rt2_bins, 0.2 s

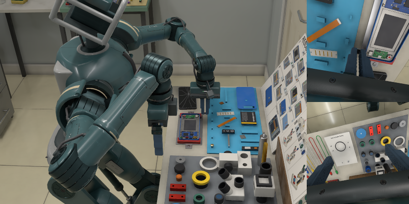R 270 -306 327, 0 0 -100, -1 100 0, 110. L 378 191 48, 1 0 -100, -100 0 -1, 6. Base. Camera 397 -1193 1061, -13 81 -57, 99 11 -6

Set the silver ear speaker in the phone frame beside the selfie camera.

0 128 128 128 128 128 128 0 111 101 128 128 128 128 239 128 128 128
